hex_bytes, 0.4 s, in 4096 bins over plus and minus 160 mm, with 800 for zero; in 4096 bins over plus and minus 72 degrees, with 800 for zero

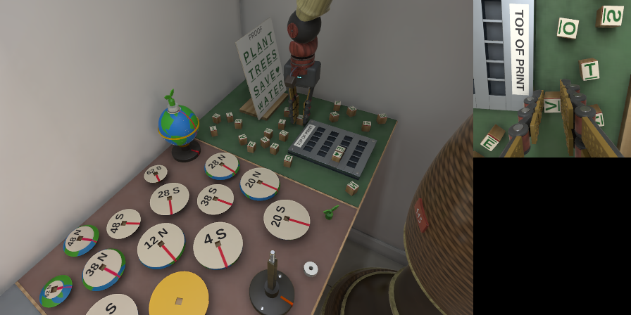R 156 564 708, 4 100 -3, -87 5 48, 21. Base. Camera 602, -6 72 69, 100 8 0

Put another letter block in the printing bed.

80C7E16B77FB7F67CFE5D800800800
